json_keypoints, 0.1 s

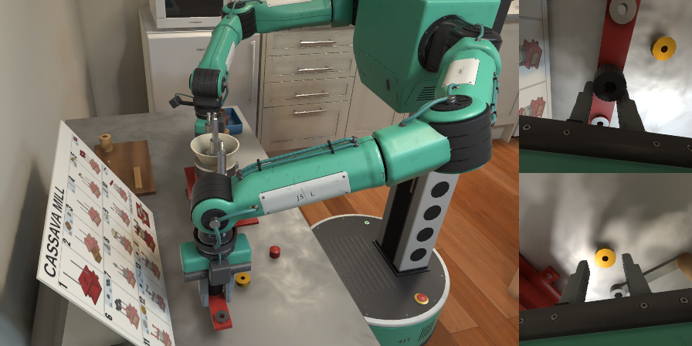R 619 15 39, 1 -1 -100, -35 -94 1, 43. L 686 516 49, 0 0 -100, -100 -2 0, 30. Camera 772 1031 655, -24 -80 -55, -97 26 5
{"right": {"points": [618.1, 16.4, 159.1, 629.8, 44.8, 38.9, 607.9, -14.3, 39.4]}, "left": {"points": [686.2, 516.6, 169.0, 661.3, 515.5, 49.0, 710.9, 516.6, 49.0]}}

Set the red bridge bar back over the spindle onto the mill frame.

{"right": {"points": [617.9, 16.0, 159.5, 629.7, 44.5, 39.3, 607.8, -14.6, 39.7]}, "left": {"points": [685.1, 511.0, 215.9, 674.9, 509.7, 96.0, 694.9, 510.2, 95.9]}}
